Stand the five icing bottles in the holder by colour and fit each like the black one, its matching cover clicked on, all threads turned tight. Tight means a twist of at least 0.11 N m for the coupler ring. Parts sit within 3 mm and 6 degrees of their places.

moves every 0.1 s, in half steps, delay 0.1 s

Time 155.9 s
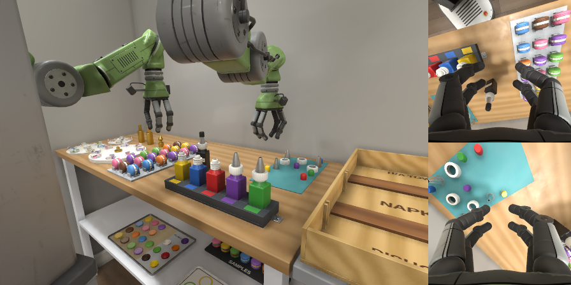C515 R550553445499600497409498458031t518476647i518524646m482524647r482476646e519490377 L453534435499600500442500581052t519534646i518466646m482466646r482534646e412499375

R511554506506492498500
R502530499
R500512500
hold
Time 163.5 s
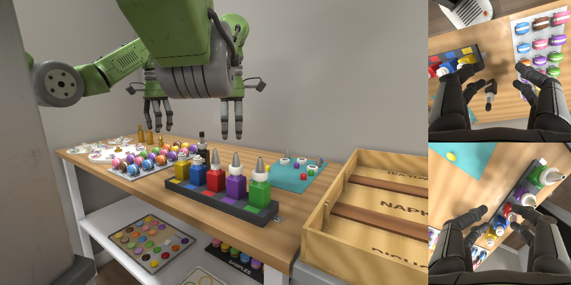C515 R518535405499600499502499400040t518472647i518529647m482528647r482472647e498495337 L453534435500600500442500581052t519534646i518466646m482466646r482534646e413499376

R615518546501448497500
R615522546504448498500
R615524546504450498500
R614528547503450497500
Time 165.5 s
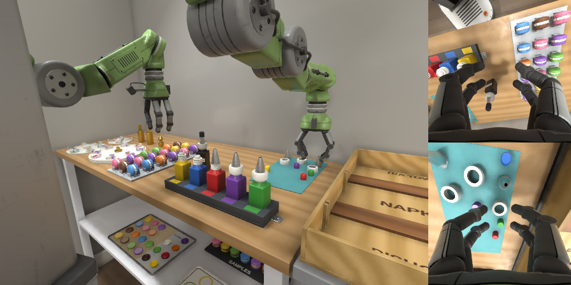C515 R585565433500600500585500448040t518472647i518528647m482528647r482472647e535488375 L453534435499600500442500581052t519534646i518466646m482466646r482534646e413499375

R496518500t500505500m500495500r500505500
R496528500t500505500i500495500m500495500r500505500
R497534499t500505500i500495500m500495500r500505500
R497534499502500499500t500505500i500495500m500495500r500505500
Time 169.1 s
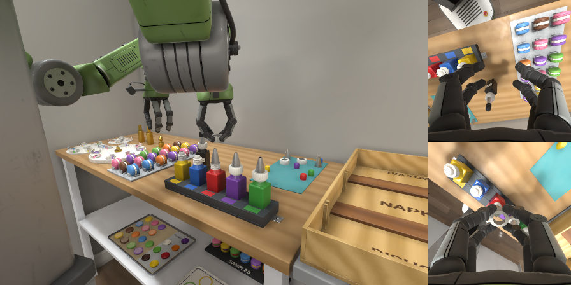C515 R500536395501600500600499507008t520488645i518513645m482512646r482487645e494493320 L453534435499600500442500581052t519534646i518466646m482466646r482534646e413498375

R492508492t498505499i500493498m500492497r500508498
hold
Rr500508497
R498500496
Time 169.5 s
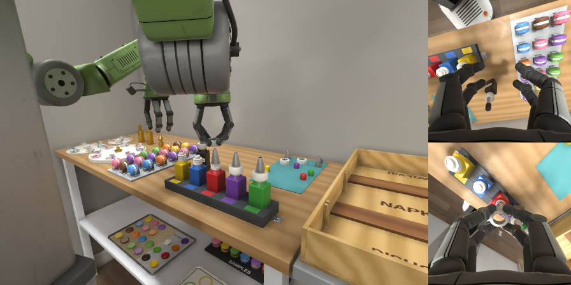C515 R499538394500600499600500508009t520488646i518513645m482512646r482486646e494493320 L453534435499600500442500581052t519534646i518466646m482466646r482534646e413498375

hold
R499502498500498500500
R502510499502488499500
R504524498502478499500e500524496 Le500498500
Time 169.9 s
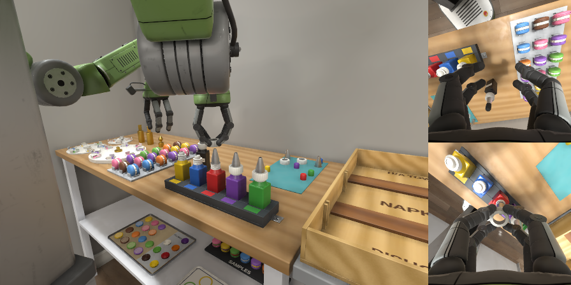C515 R499539394500600500599500511009t520488646i518513646m482512646r482486646e494494319 L453534435499600500442500581052t519534646i518466646m482466646r482534646e413498375

R503540497502480499500
R503550497500488500500
R501546497
R499540498
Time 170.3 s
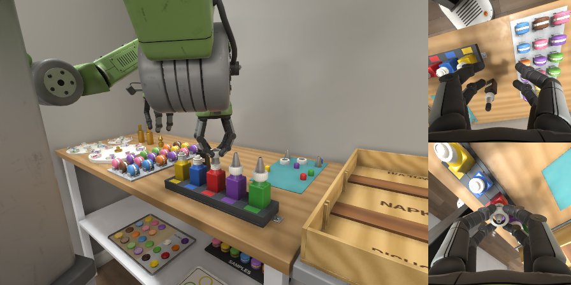C515 R500548394500600500598500521009t520488646i518513646m482512646r482486646e494499318 L453534435499600500442500581052t519534646i518466646m482466646r482534646e413498375

R499524498
R498510496502498499500
R498502496
R499502498500500500500t499507497i500490496m500490496r500511496
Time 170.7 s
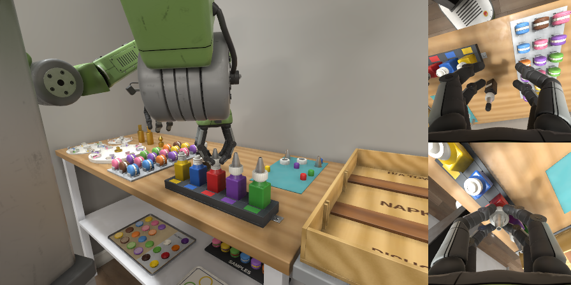C515 R500551394500600501598499522009t520488646i518513646m482513646r482486646e494501318 L453534435500600500442500581052t519534646i518466646m482466646r482534646e413498375

Rt499508496i500488495m500488495r500512495
Rm500487494r500513495
R499502498500504500500t499510495i500485493m500484493r500516493
R499502498500524500500t498517491i500475487m500475486r500525487
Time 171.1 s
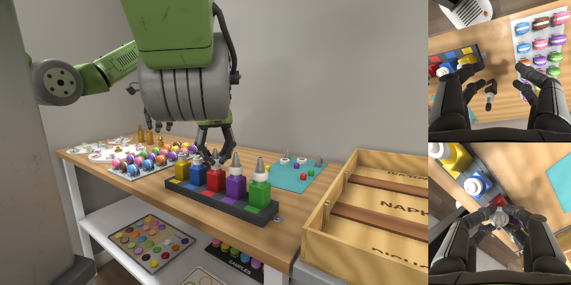C515 R500551394500600500598500521008t520488645i518513645m482512646r482487645e494501318 L453534435499600500442500581052t519534646i518466646m482466646r482534646e413498375

R498502496500550500500t498519490i500472485m500472484r500529484
R498502496500582500500t498519490
R499502498500608500500m500472484
R497502499500622500500
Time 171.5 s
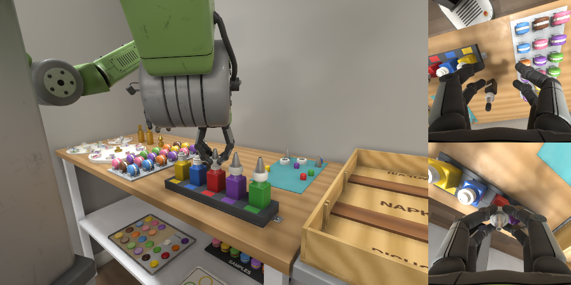C515 R500551394500600500595500469007t520489645i518512645m482512645r482487645e494504318 L453534435499600500442500581052t519534646i518466646m482466646r482534646e413498375

R499502498500624500500
R499502498500626500500
R499502498500626500500
R499502498500624500500
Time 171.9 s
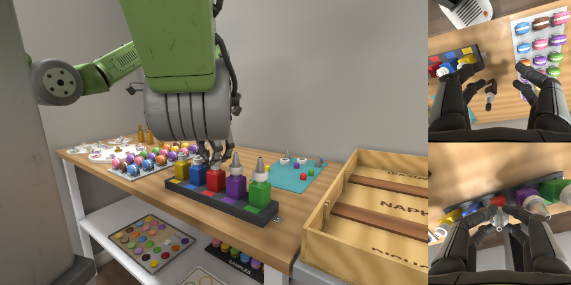C515 R500551394501600500537500407007t520490645i518512645m482512645r482487645e494508320 L453534435500600500442500581052t519534646i518466646m482466646r482534646e413498375

R499502498500624500500e500512504
R499502498500626500500
R501502497500626500500e501502502
R501502497500626500500
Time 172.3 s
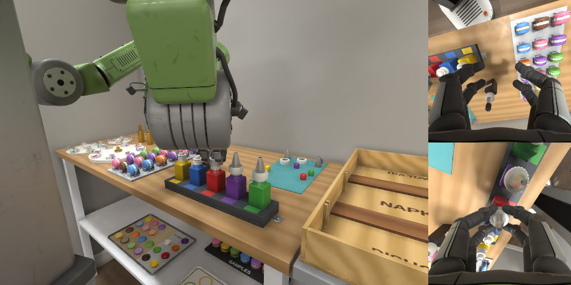C515 R500551394500600499452500412007t520490645i518512645m482512645r482487645e494511321 L453534435499600500442500581052t519534646i518466646m482466646r482534646e413498375

R501502497500626500500e499502498
R501502497500624500500e499500498
R501502497500624500500e499498498
R501502497500624500500e500502500
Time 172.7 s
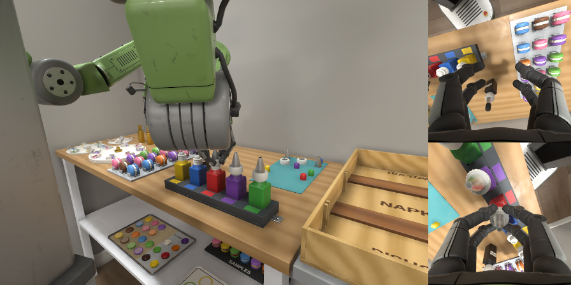C515 R500551394500600500402499481007t520490645i518512645m482512645r482487645e494511320 L453534435500600500442500581052t519534646i518466646m482466646r482534646e413498375

R501502497500626500500e500502500
R501502497500626500500e499500498
R500502496500624500500
R500502496500624500500e499504498
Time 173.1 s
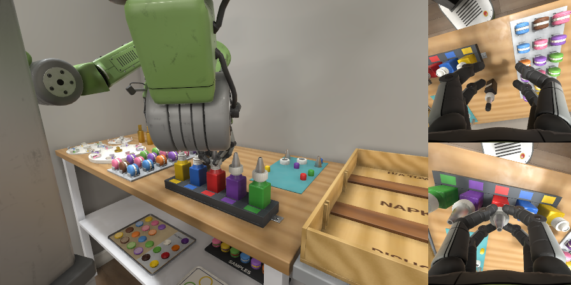C515 R500551394499600500423499564007t520490645i518512645m482512645r482487645e494511320 L453534435500600500442500581052t519534646i518466646m482466646r482534646e413498375

R500502496498626501500e500502500
R498502496498624501500e500500500
R498502496500624500500e499504498
R500502496500624500500
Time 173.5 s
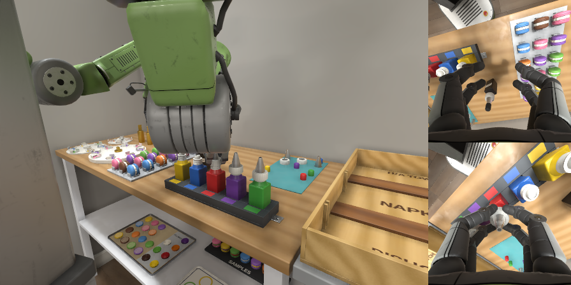C515 R500551394500600501501499600007t520490645i518512645m482512645r482487645e494512320 L453534435500600500442500581052t519534646i518466646m482466646r482534646e413498375

R500502496500624500500e501512502
R498502496498624501500
R498502496498616501500
R499502498500576500500
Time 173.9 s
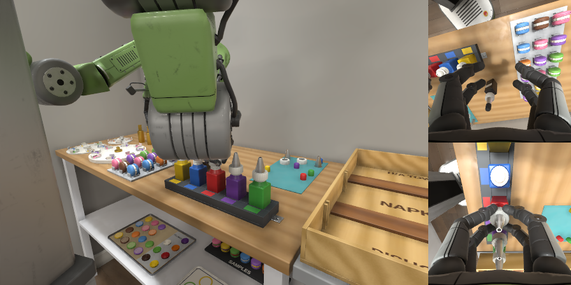C515 R500552394500600500576500564007t520490645i518512645m482512645r482487645e494515321 L453534435500600500442500581052t519534646i518466646m482466646r482534646e413498375

hold
hold
hold
R498500496r500528485
R498498496t499511494i500481490m500480490r500520490
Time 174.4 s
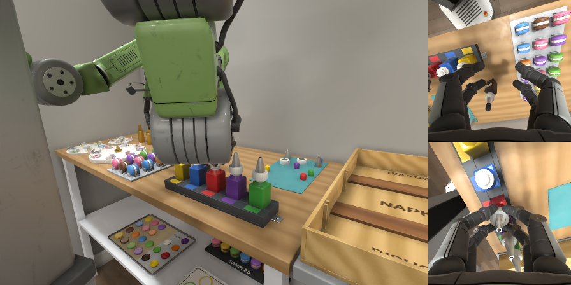C515 R500552394501600501584499554007t520490645i518512645m482512645r482487645e494516321 L453534435500600500442500581052t519534646i518466646m482466646r482534646e413498375

R499498498501496502500t499498499i500497498m500497498r500504498
R499498498499492503500t499489501i500509501m500509501r500492501
R499498498500480500500t499488502i500511502m500512502r500490502
R499498498500466500500t498488502i500512502m500512501r500489501
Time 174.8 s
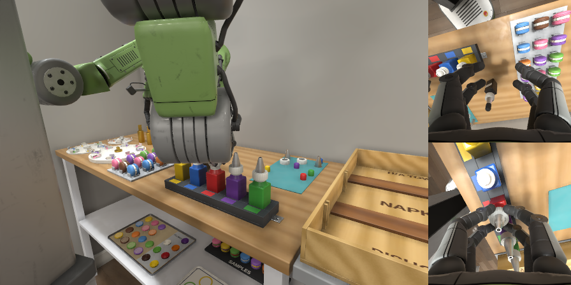C515 R500551394500600500581500559021t520481646i518518645m482517646r482482646e494515321 L453534435499600500442500581052t519534646i518466646m482466646r482534646e413498375

R499494498500442500500t499495501i500509502m500510501r500494501
R499490498500418500500t499499500i500503500m500505500r500498500
R499488498500398500500t500502500i500499500m500500501r500501500
R499492498500386500500m500498500
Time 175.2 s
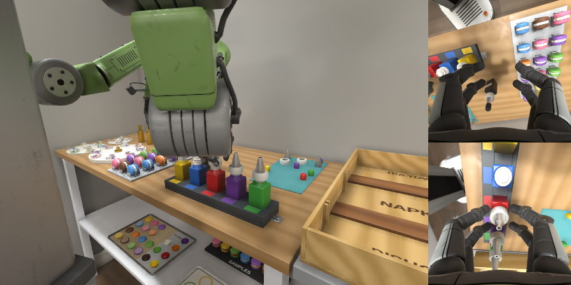C515 R500550394500600500539500592032t518476647i518525647m482525647r482477647e494512321 L453534435499600500442500581052t519534646i518466646m482466646r482534646e413498375

R498496496500380500500i500498500m500497500
R498498496500378500500
R499498498502378499500i500499500
R500498500502380499500
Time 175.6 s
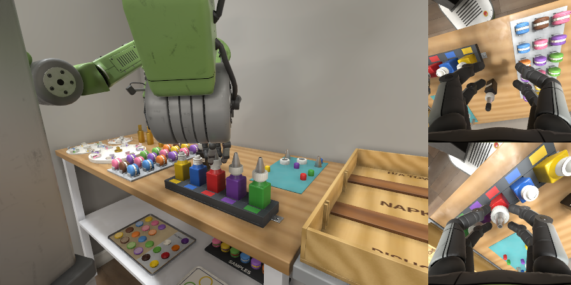C515 R500549394500600500455500589029t519478647i518523647m482523647r482477647e494507320 L453534435499600500442500581052t519534646i518466646m482466646r482534646e413498375

R499498498502380499500
R499500498500378500500
R499500498500378500500
R499498498500378500500
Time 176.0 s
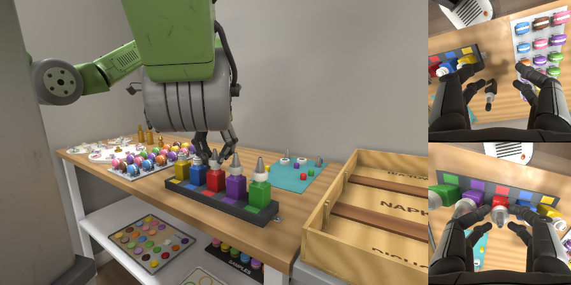C515 R500549394500600499403500524029t519478647i518523647m482523647r482477647e494503319 L453534435499600500442500581052t519534646i518466646m482466646r482534646e413498375

R499498498502378499500
R499500498502380499500
R498500496502380499500e500492496
R498498496501380497500e499500498
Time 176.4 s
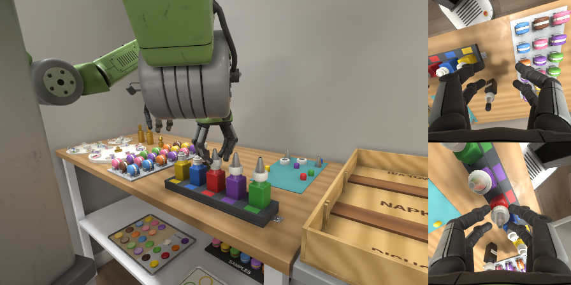C515 R500550394500600500418500442029t519478647i518523647m482523647r482477647e494500318 L453534435500600500442500581052t519534646i518466646m482466646r482534646e413498375

R499498498502378499500e500504500
R499500498500378500500
R499500498500378500500e500498500
R499498498500378500500e500502500
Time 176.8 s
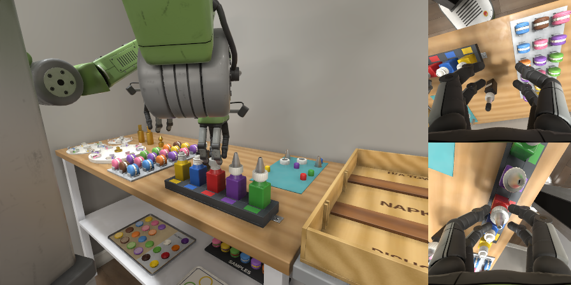C515 R500550394500600500491500400029t519478647i518523647m482523647r482477647e494500318 L453534435499600500442500581052t519534646i518466646m482466646r482534646e413498375

R499498498502378499500e500502500
R499498498502378499500e500500500
R499500498502380499500e500502500
R499500498500380500500e500498500
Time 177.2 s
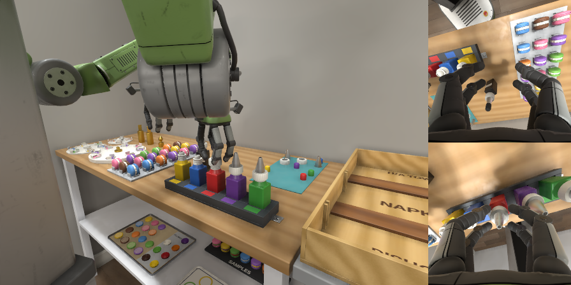C515 R500549394500600500570500428029t519478647i518523647m482523647r482477647e494500318 L453534435499600500442500581052t519534646i518466646m482466646r482534646e413498375

R499502498500378500500e500500500
R499504498500378500500
R499508498502378499500e499496498
R499508498502386499500e499502498 Le500498500
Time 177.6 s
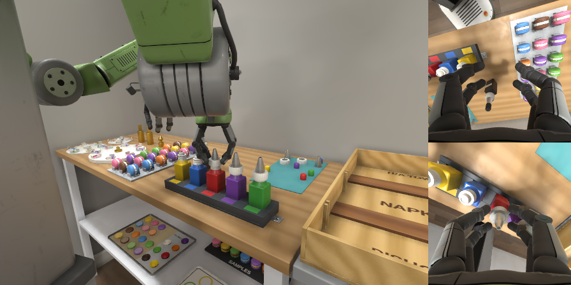C515 R500550394500600500600500507029t519478647i518523647m482523647r482477647e494499318 L453534435499600500442500581052t519534646i518466646m482466646r482534646e413498375

R498506496500428500500
R499502498500470500500
R499500498
hold
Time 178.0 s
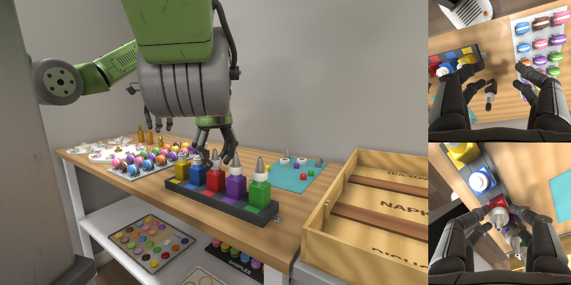C515 R500551394500600500592500539029t519478647i518523647m482523647r482477647e494500318 L453534435499600500442500581052t519534646i518466646m482466646r482534646e413498375

Rt500503500i500497500m500497500r500503500
R497498499500502500500t500505500i500495500m500495500r500505500
R497498499500504500500t500505500i500495500m500495500r500505500
R499498498500508500500t500505500i500495500m500495500r500505500
R499498498500514500500t500505500i500495500m500495500r500505500
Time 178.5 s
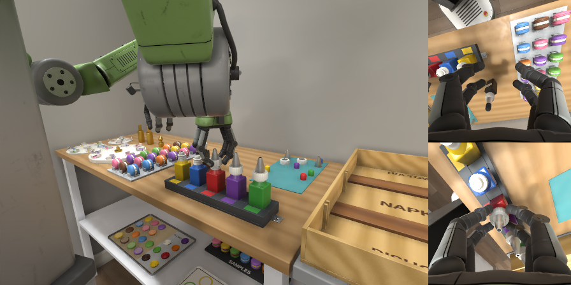C515 R500551394499600500593501536019t519483647i518518647m482518647r482482647e494500318 L453534435499600500442500581052t519534646i518466646m482466646r482534646e413498375

R499498498500532500500t500505500i500495500m500495500r500505500
R499500498500552500500t499500500i500498500m500497500r500502500
R499500498499580498500t500508496i500488495m500487495r500512495
R499500498499602498500t500517492i500477489m500476488r500523489
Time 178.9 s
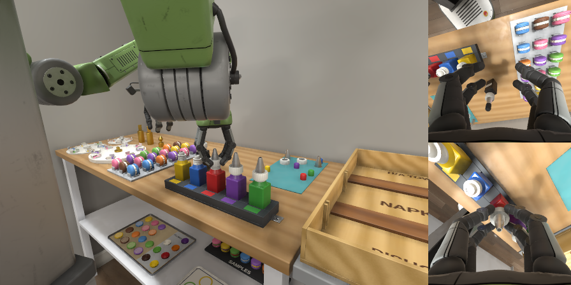C515 R500551394500600500600500501014t518485647i518515647m482515647r482485647e494502318 L453534435499600500442500581052t519534646i518466646m482466646r482534646e413498375

R499500498500614500500t500523488i500469483m500468482r500531483
R499498498500618500500m500470483
R499498498500618500500
R497498499500618500500t499520490
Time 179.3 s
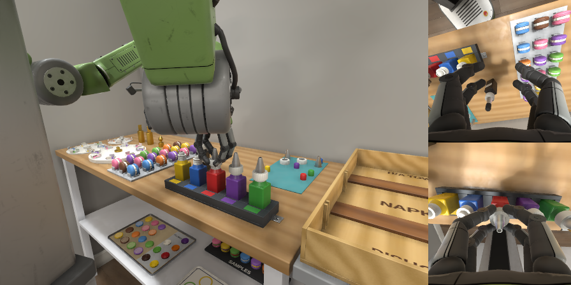C515 R500551394500600500569500427009t519488645i518513646m482513646r482487646e494506319 L453534435499600500442500581052t519534646i518466646m482466646r482534646e413498375

R499498498500616500500
R499500498500616500500
R499500498500618500500
R499498498500618500500e500506504
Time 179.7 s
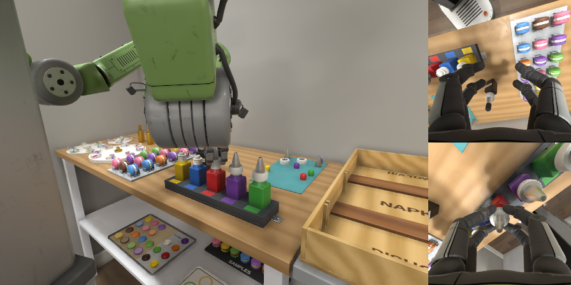C515 R500552394500600500492500400009t519488645i518513646m482513646r482487646e494511320 L453534435499600500442500581052t519534646i518466646m482466646r482534646e413498375

R499498498500616500500
R499498498500616500500e500498500
R499500498500618500500
R499500498500618500500e501500502
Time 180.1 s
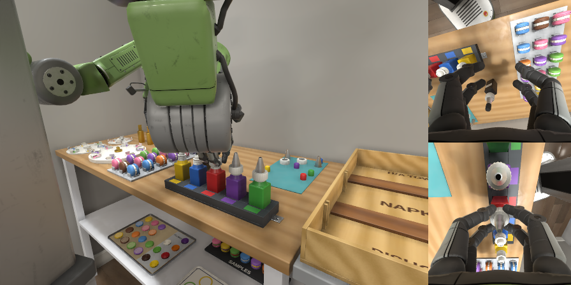C515 R500552394500600500421500438009t519488645i518513646m482513646r482487646e494511320 L453534435499600500442500581052t519534646i518466646m482466646r482534646e412497375

R499500498500618500500e500500500
R497498499500618500500e500500500
R499498498500618500500e500502500
R499498498501618502500e500500500
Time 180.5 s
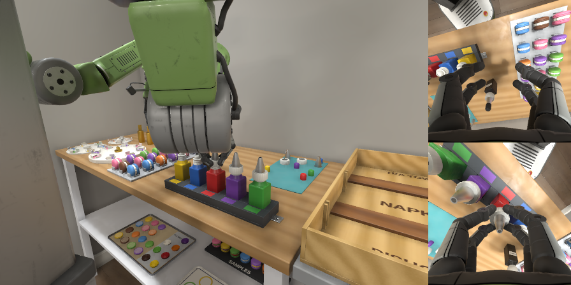C515 R500552394500600500402500517009t519488645i518513646m482513646r482487646e494512321 L453534435499600500442500581052t519534646i518466646m482466646r482534646e412498375

R499498498501616502500e499500498
R499500498500618500500e500502500
R499500498500618500500e500502500
R499498498500618500500e500500500
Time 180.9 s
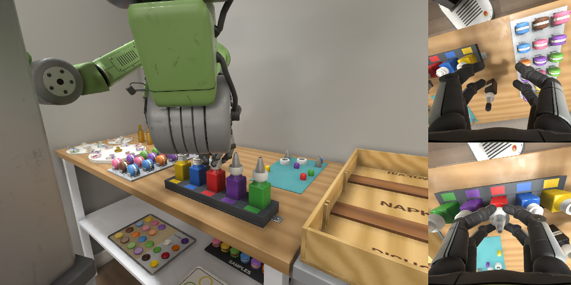C515 R500552394500600500446500584009t519488645i518513646m482513646r482487646e494512321 L453534435499600500442500581052t519534646i518466646m482466646r482534646e412498375

R499498498500618500500e499500498
R499498498500618500500e500500500
R498498496500616500500e500500500
R498498496500616500500
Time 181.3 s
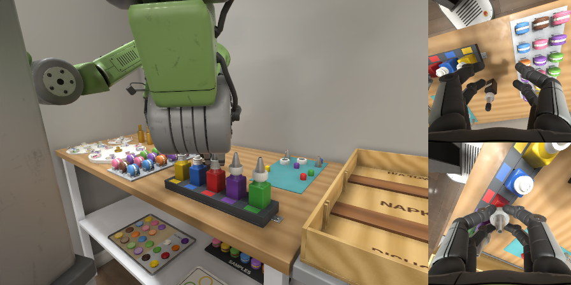C515 R500552394500600500526500596009t519488645i518513646m482513646r482487646e494512321 L453534435499600500442500581052t519534646i518466646m482466646r482534646e412498375

R499500498500618500500
R499500498500610500500
R499498498500572500500
hold
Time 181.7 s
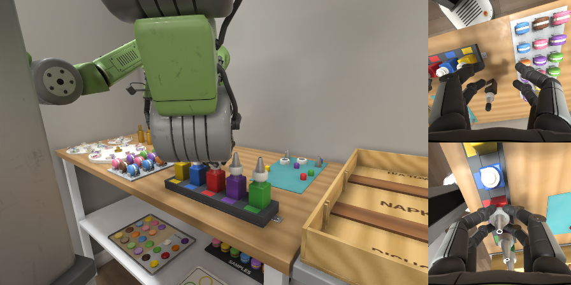C515 R500552394500600500583500556009t519488645i518513646m482513646r482487646e494515322 L453534435499600500442500581052t519534646i518466646m482466646r482534646e412498375

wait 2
Rt499510496i500484493m500485493r500515493
Rt500499500i500499500m500499500r500501500
R499498498502498499500i500501500m500501500r500499500
R499498498502494499500t500499500i500501500m500501500r500499500
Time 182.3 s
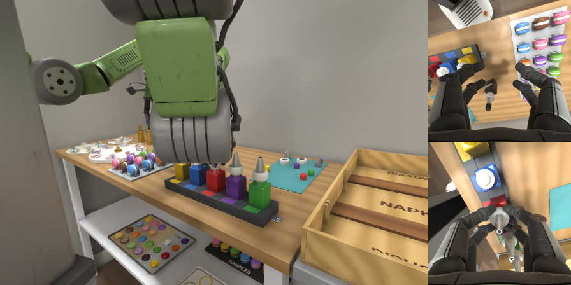C515 R500552394500600500584500554012t519486646i518514646m482514646r482485646e494516321 L453534435499600500442500581052t519534646i518466646m482466646r482534646e412498375

R499498498500480500500t500499499i500501499m500501499r500499499
R499498498500464500500t500498499i500502499m500502499r500498499
R499492498500442500500t500493500i500507500m500507500r500494500
R499488498500418500500t499492500i500508500m500508500r500493500
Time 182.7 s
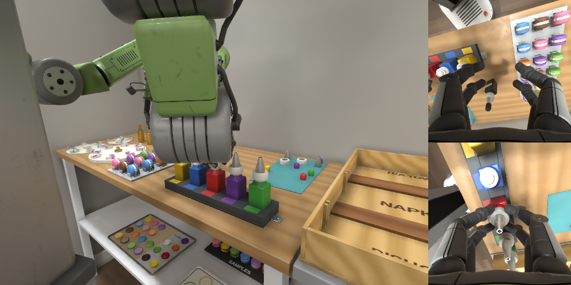C515 R500552394500600500573500569017t519484645i518517646m482516646r482483646e494514321 L453534435499600500442500581052t519534646i518466646m482466646r482534646e412498375

R499490498500398500500t499494501i500505501m500506501r500494501
R499492498502386499500t499498501m500502501r500498501
R499494498502380499500
R499498498500380500500r500501500
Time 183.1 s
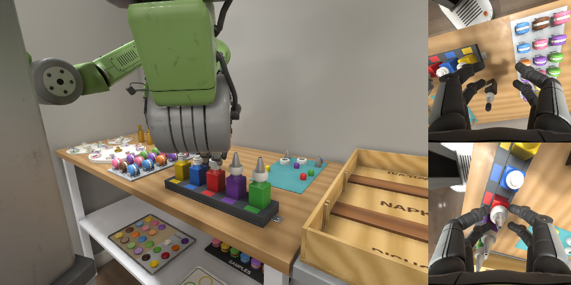C515 R500550394500600501508499600030t518477646i518523647m482523647r482477647e494510320 L453534435499600500442500581052t519534646i518466646m482466646r482534646e412498375

R499500498499380498500
R499500498502380499500
R499498498500378500500
R499498498500378500500
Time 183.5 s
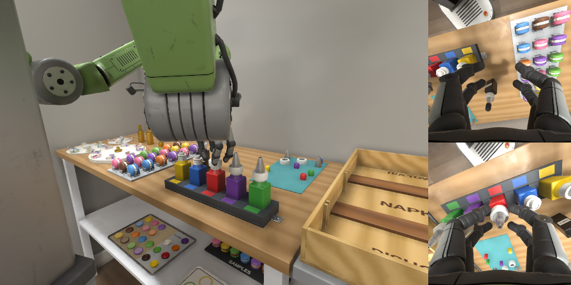C515 R500550394499600501430499571030t518477647i518523647m482523647r482478647e494506319 L453534435499600500442500581052t519534646i518466646m482466646r482534646e413498375

R499498498502378499500
R498500496502380499500
R498500496500380500500
R499500498499380498500
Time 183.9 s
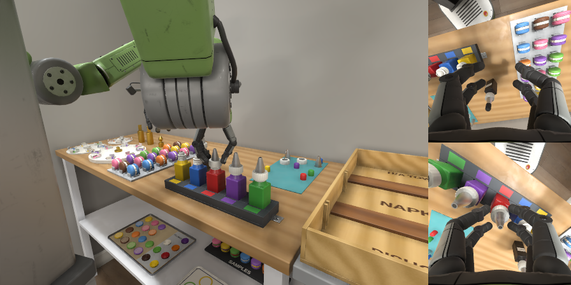C515 R500550394499600500400499492030t518477647i518523647m482523647r482478647e494502319 L453534435499600500442500581052t519534646i518466646m482466646r482534646e412498375

R499498498500378500500e500488500
R499498498502378499500
R499498498502378499500e500498500
R499498498500378500500e500502500
